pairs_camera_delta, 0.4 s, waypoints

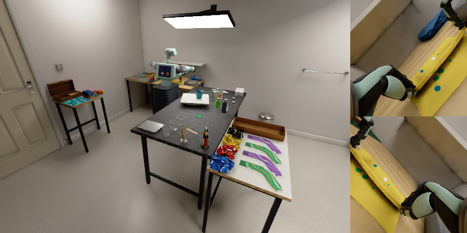R 105 -665 3070, 11 72 68, 36 -67 65, 0, tips 12 29 105, 18 39 105, 4 41 105. L -76 -707 3161, 18 75 64, -57 61 -55, 0, tips 13 -33 105, 18 -42 105, 4 -39 106. Base. Camera 1615, 0 -89 -45

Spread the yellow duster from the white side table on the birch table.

R: position x=-11 y=+25 z=-11 rotation rx=+1.7 ry=+1.4 rz=-0.4 grip=+1 thumb thumb_x=+4 thumb_y=+30 thumb_z=-14 index index_x=-3 index_y=-17 index_z=-9 middle middle_x=+0 middle_y=-10 middle_z=-6 | L: position x=-11 y=+22 z=-11 rotation rx=+2.0 ry=-0.2 rz=-1.5 thumb thumb_x=+3 thumb_y=-29 thumb_z=-15 index index_x=-3 index_y=+18 index_z=-9 middle middle_x=+1 middle_y=+9 middle_z=-6 | base forward=+0 left=+0 turn_left=+0.0
